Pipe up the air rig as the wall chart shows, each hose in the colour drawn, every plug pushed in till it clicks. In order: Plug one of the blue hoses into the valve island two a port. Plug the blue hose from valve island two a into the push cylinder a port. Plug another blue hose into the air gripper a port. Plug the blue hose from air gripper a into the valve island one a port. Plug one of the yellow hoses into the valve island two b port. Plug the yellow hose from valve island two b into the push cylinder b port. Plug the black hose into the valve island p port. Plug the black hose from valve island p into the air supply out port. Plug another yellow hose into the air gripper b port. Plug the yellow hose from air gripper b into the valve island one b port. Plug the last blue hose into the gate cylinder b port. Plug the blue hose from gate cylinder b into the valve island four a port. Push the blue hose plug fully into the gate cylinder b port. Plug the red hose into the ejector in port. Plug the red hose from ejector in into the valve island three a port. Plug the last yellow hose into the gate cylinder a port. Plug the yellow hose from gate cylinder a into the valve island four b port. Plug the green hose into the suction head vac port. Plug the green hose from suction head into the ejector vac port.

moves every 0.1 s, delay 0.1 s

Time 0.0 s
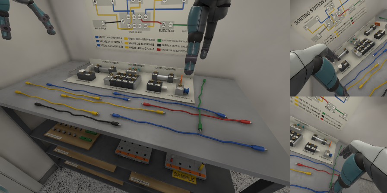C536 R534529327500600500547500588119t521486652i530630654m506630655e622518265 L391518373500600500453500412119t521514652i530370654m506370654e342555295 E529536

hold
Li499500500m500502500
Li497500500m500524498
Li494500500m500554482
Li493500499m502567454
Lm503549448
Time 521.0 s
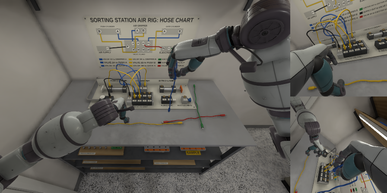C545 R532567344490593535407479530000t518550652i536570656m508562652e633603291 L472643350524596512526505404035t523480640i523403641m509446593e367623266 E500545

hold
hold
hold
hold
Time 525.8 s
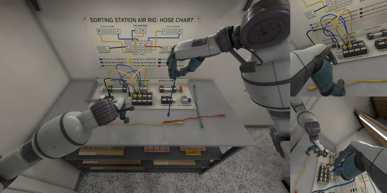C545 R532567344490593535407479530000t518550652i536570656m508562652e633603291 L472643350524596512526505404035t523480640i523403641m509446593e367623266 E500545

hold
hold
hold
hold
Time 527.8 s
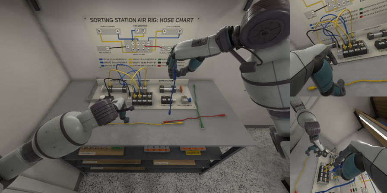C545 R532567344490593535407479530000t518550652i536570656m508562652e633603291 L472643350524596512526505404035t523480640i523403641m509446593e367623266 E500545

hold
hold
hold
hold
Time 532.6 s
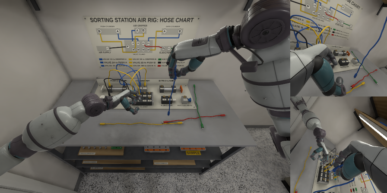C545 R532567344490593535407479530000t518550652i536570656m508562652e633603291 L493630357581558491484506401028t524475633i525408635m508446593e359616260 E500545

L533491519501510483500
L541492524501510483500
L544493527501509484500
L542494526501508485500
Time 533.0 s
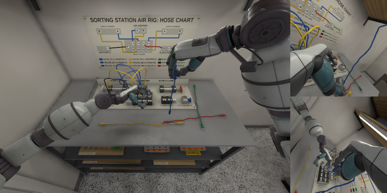C545 R532567344490593535407479530000t518550652i536570656m508562652e633603291 L508626365590538479472513405028t524475633i525408635m508446593e367620271 E500545

L537494522501508487500
L530495517501506489500
L523496514500504492500
L513499508500502495500
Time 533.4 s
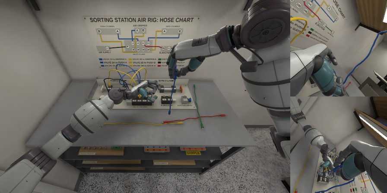C545 R532567344490593535407479530000t518550652i536570656m508562652e633603291 L522623373592523469464520409028t524475633i525408635m508446593e390634278 E500545

L505499503
hold
hold
hold
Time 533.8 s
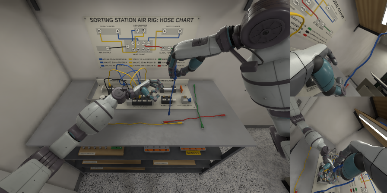C545 R532567344490593535407479530000t518550652i536570656m508562652e633603291 L524622375593520468464521409028t524475633i525408635m508446593e396637280 E500545

hold
hold
hold
hold
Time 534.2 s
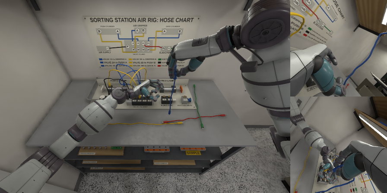C545 R532567344490593535407479530000t518550652i536570656m508562652e633603291 L524622374593520468464521409028t524475633i525408635m508446593e396637280 E500545

hold
hold
hold
hold
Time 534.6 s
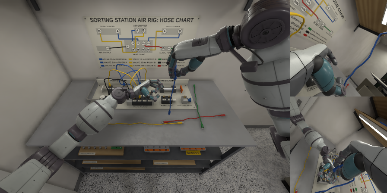C545 R532567344490593535407479530000t518550652i536570656m508562652e633603291 L524622374593520468464521409028t524475633i525408635m508446593e396637280 E500545

hold
hold
hold
hold
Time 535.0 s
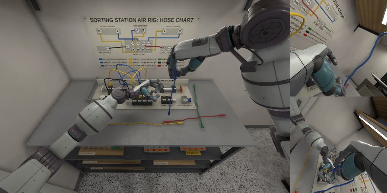C545 R532567344490593535407479530000t518550652i536570656m508562652e633603291 L524622374593520468464521409028t524475633i525408635m508446593e396637280 E500545

hold
hold
hold
hold
hold
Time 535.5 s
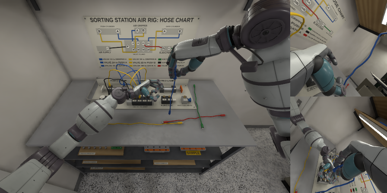C545 R532567344490593535407479530000t518550652i536570656m508562652e633603291 L524622374593520468464521409028t524475633i525408635m508446593e396637280 E500545

hold
hold
hold
hold
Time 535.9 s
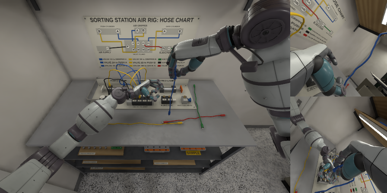C545 R532567344490593535407479530000t518550652i536570656m508562652e633603291 L524622374593520468464521409028t524475633i525408635m508446593e396637280 E500545

hold
hold
hold
L508500496
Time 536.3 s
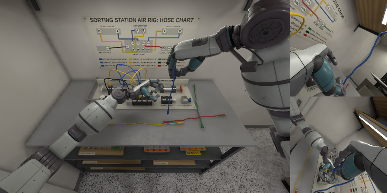C545 R532567344490593535407479530000t519551652i536570656m508563652e633603291 L524622374593520468464521409028t524475633i525408635m508446593e396637280 E500545

L517501492
L523501489
L524501488
L523502488
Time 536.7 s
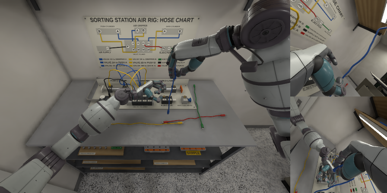C545 R532567344490593535407479530000t519551652i536570656m508563652e633603291 L530623372593520468464521409028t524475633i525408635m508446593e398638280 E500545

L520501490
L516501492
L511500495e501497504
L506501497e499496503
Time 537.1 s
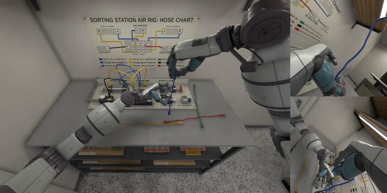C545 R532567344490593535407479530000t519551652i536570656m508563652e633603291 L538623368593520468464521409028t524475633i525408635m508446593e401639281 E500545

Le499498502
hold
hold
hold
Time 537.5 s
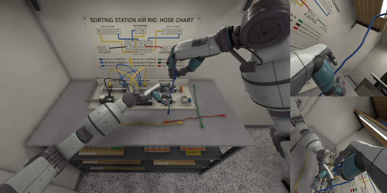C545 R532567344490593535407479530000t519551652i536570656m508563652e633603291 L540624367593520468464521409028t524475633i525408635m508446593e401638282 E500545

hold
hold
hold
hold
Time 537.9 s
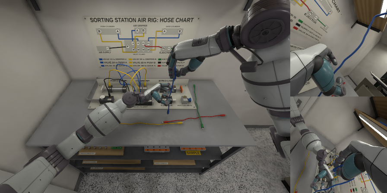C545 R532567344490593535407479530000t519551652i536570656m508563652e633603291 L540624367593520468464521409028t524475633i525408635m508446593e400638282 E500545

hold
hold
hold
hold
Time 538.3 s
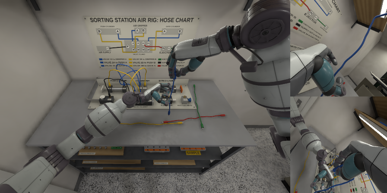C545 R532567344490593535407479530000t519551652i536570656m508563652e633603291 L540624367593520468464521409028t524475633i525408635m508446593e400638282 E500545

L498500499t500497500i500502499
L497500498t500495500i500504499
Li500505500
Lt500496500i501505500
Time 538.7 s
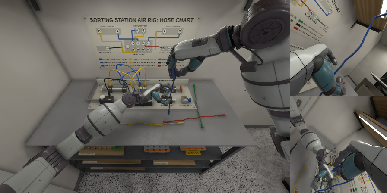C545 R532567344490593535407479530000t519551652i536570656m508563652e633603291 L539624367593520468464521409025t524473633i525410635m508446593e400638281 E500545

Li501504500
L500500500t500498500i501505500
Lt500498500i500505500
Lt500498500i500504500
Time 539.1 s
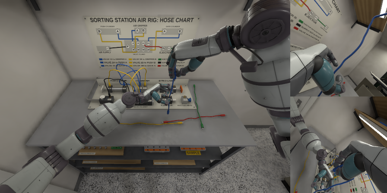C545 R532567344490593535407479530000t519551652i536570656m508563652e633603291 L539624367593520468464521409018t524469633i526415635m508446593e400638281 E500545

Lt500497500i500505500
Lt500497500i501505500
Lt500497500
Lt500497500i501505500
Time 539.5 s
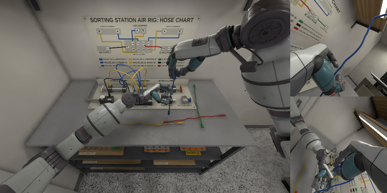C545 R532567344490593535407479530000t519551652i536570656m508563652e633603291 L539623366593520468464521409012t524466633i526421635m508446593e400638281 E500545

Lt500497500i500504500
Lt500496500i500504500
Li500505500
Lt500496500
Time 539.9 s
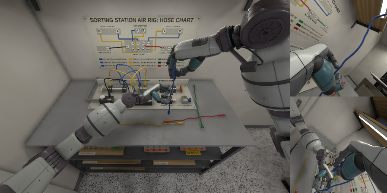C545 R532567344490593535407479530000t519551652i536570656m508563652e633603291 L539624366593520468464521409006t524462633i527426635m508446593e400638281 E500545

Lt500496500i501505500
Lt500496500i501505500
Lt500496500i501505500
Lt500495500i501505500
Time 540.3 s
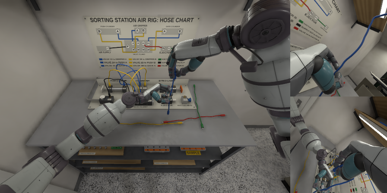C545 R532567344490593535407479530000t519551652i536570656m508563652e633603291 L539624366593520468464521409000t524458633i528432635m508446593e400638281 E500545

Li500505499
Lt500499499i500501499
Lt501490495i501509495m500500498
Lt503481490i504517489m500501496
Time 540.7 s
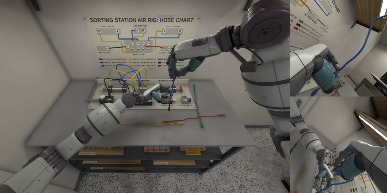C545 R532567344490593535407479530000t519551652i536570656m508563652e633603291 L539623366593520468464521409000t524457635i528434636m508446593e400638281 E500545

Lt504475486i505522485
Lm500500496
Lm500500496
Lm501500496
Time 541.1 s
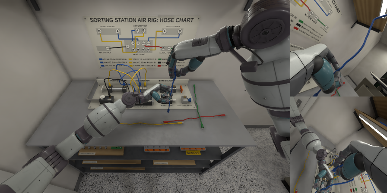C545 R532567344490593535407479530000t519551652i536570656m508563652e633603291 L539623366593520468464521409000t524456633i528434635m508447589e400638281 E500545

Lm500500496
Lm500500496
Lm500500496
Lm500500496
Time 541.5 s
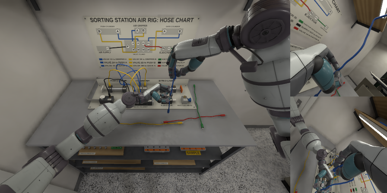C545 R532567344490593535407479530000t519551652i536570656m508563652e633603291 L539623366593520468464521409000t524455633i528434635m509446584e400638281 E500545

Lm500499497
hold
Lm500498499
hold
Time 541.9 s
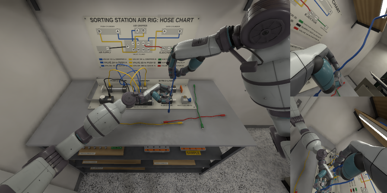C545 R532567344490593535407479530000t519551652i536570656m508563652e633603291 L539624366593520468464521409000t524455633i528434635m509445580e400638281 E500545

Lm500499499
L496499501
L483497504
R499503502 L468494508
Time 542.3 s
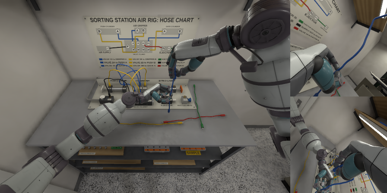C545 R532567344490593535407479530000t519551652i536570656m508563652e633603291 L539623367593520468464521409000t524455633i528434635m509444579e399638281 E500545

R495513510500498500500 L456492511
R491525520500497500500 L449492512
R488536528500496500500 L447492512
R487541532500496500500 L446491513e476489491
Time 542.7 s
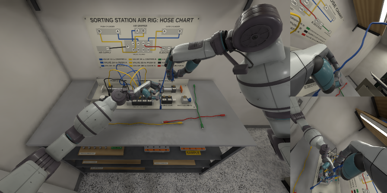C545 R530572348489593535406479528000t519551652i536570656m508563652e632606290 L522621371593520468464521409000t524455633i528434635m509444578e392636277 E500545

R487543533501495500500 L446490514
R487544533501495500500 L445490514
R486545534500495500500e482521498 L446491512
R486544534501495500500e480520501 L448491512
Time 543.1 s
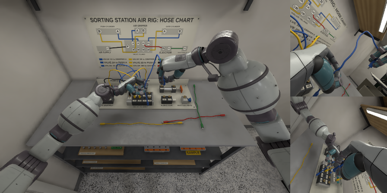C545 R524590361487593534405479521000t519551652i536570656m508563652e626615288 L500617376593520468464521409000t524455633i528434635m509444578e383632274 E500545

R485544534501495500500e480517502 L454491511
R486545534501496500500 L460494510
R486544535501496500500 L468494508
R487544535501495500500 L476496506500500501500
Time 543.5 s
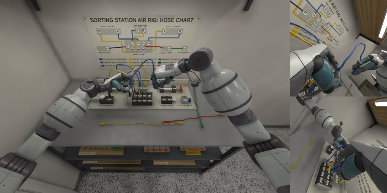C545 R518608375484593532403479514000t519551652i536570656m508562652e618622289 L480613380593520468464521409000t524455633i528434635m509444578e376628271 E500545

R487544535500495500500 L488498503
R488542536500495500500
R490540539501496500500
R492536540
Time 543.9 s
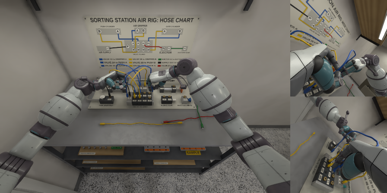C545 R512626390482593531403479507000t519551652i536570656m508562652e609625293 L474612382592521468464520409000t524455633i528434635m509444578e374627271 E500545

R496529539
R498521535
R500514528
R500510520
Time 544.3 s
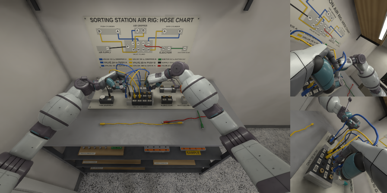C545 R510639405481593531402478505000t519551652i536570656m508562652e600625299 L474612382592521468464520409000t524455633i528434635m509444578e374627271 E500545

R501505511
hold
hold
hold
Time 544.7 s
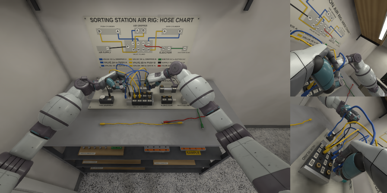C545 R510642411481593531402478505000t519551652i536570656m508562652e597625301 L474612382592521468464520409000t524455633i528434635m509444578e374627271 E500545

hold
hold
hold
hold
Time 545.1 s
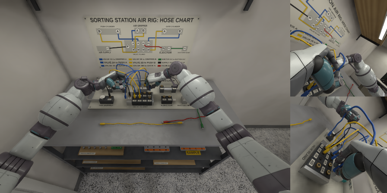C545 R510642411481593532402479505000t519551652i536570656m508562652e597625301 L474612382592521468464520409000t524455633i528434635m509444578e374627271 E500545

R501501499499500502500
R502504499499500505500
R503506498499500506500
R504506498499500506500
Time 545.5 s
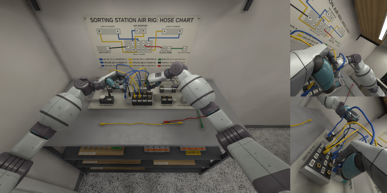C545 R510642410478593531403476506000t519551652i536570656m508562652e598626300 L474612382592521468464520409000t524455633i528434635m509444578e374627271 E500545

R504505498499500506500
R502505499499500505500
R499503501
R497502502
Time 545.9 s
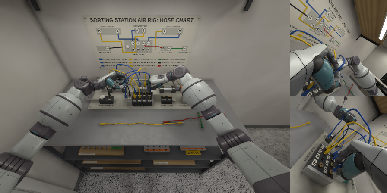C545 R511645410471591530405468506000t519551652i536570656m508562652e598629297 L474612382592521468464520409000t524455633i528434635m509444578e374627271 E500545

R497502502
R498503502
R498502502
R498502502
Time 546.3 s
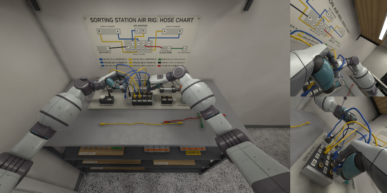C545 R510645410471591529406468506000t519551652i536570656m508562652e597629298 L474612382592521468464520409000t524455633i528434635m509444578e374627271 E500545

R498502502
R498503502
R500500500
hold
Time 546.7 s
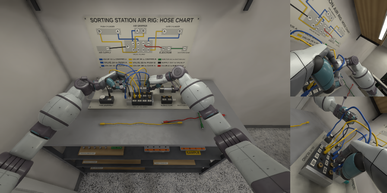C545 R509646411470591529406467506000t519551652i536570656m508563652e596629299 L474612382592521468464520409000t524455633i528434635m509444578e374627271 E500545

R501500500
hold
hold
hold
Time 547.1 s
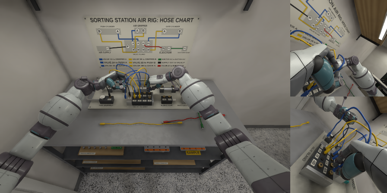C545 R510646411471591529406468506000t519551652i536570656m508563652e596629298 L474612382592521468464520409000t524455633i528434635m509444578e374627271 E500545

R499501502
R498502502
R498503502
R499504502
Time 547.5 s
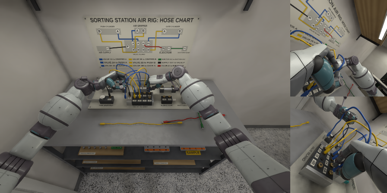C545 R510646411470591529406468506000t519551652i536570656m508563652e596628298 L474612382592521468464520409000t524455633i528434635m509444578e374627271 E500545

R500506501
R500507500
hold
R500506501
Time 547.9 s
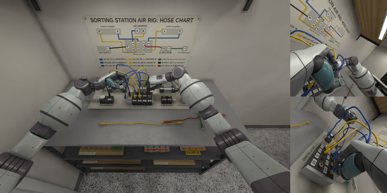C545 R510646411470591529406467506000t519551652i536570656m508563652e595629298 L474612382592521468464520409000t524455633i528434635m509444578e374627271 E500545

hold
hold
R502506501501500506500t505522491i495484494m500492496
R505508501501500511500
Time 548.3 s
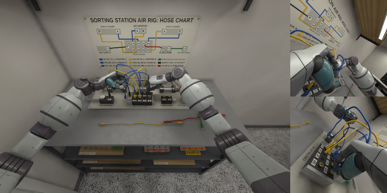C545 R510647411470591529406467506000t519551652i536570656m508563652e596629298 L474612382592521468464520409000t524455633i528434635m509444578e374627272 E500545

R505510501501500510500t506523491
R502510502500500505500
hold
hold
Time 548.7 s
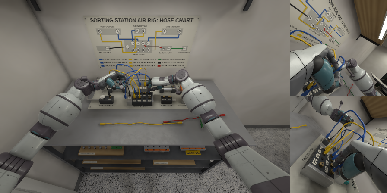C545 R511648411459586530410456505000t519551652i536570656m509563653e595632295 L474612382592521468464520409000t524455633i528434635m509444578e374627272 E500545

hold
hold
hold
hold
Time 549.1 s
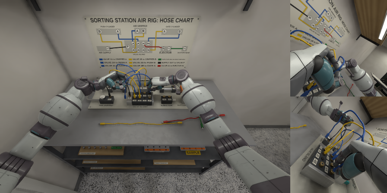C545 R511648411459586530410456505000t519552652i536570656m509563653e595632295 L474612382592521468464520409000t524455633i528434635m509444578e374627272 E500545

hold
hold
hold
hold
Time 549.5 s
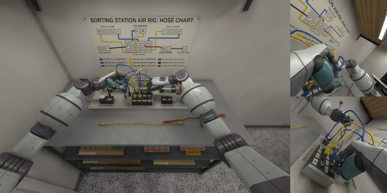C545 R511648411459586530410456505000t519552652i536570656m509563653e595633295 L474612382592521468464520409000t524455633i528434635m509444578e374627272 E500545

R500504499
R500501498t505516493i496487495m499496497
R499500498t503502498i498498498m500505500
Rt503489501i500506499m500513502
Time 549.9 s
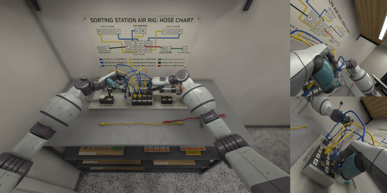C545 R511648410460586530410456505000t519551652i535570656m509563652e595633294 L474612382592521468464520409000t524455633i528434635m509444578e374627271 E500545

R498499501501500498500t503486502i498508499m501515503
R497497502502500494500t502485502i498507499m501516503
R495495502503500490500t500493501m501514503
R495496501504500487500t500498500i499501500
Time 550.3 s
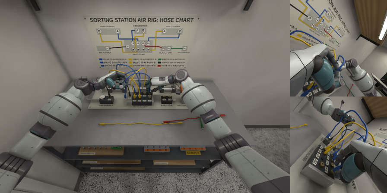C545 R510647410463587531409460505018t522539653i534578655m509577654e595632295 L474612382592521468464521409000t524455633i528434635m509444578e374626271 E500545

R495496501505500486500t499501500i500499500
R496495501505500487500m500501500
R497497500503500492500m500496500
Rm500495499
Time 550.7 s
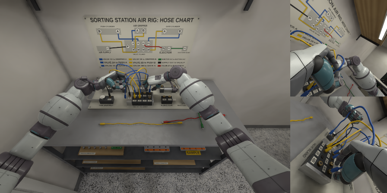C545 R509645411480591537403477503024t521537653i533579654m509584655e597628298 L474612382592521468464520409000t524455633i528434635m509444578e374627271 E500545

hold
hold
Rm500499500
hold
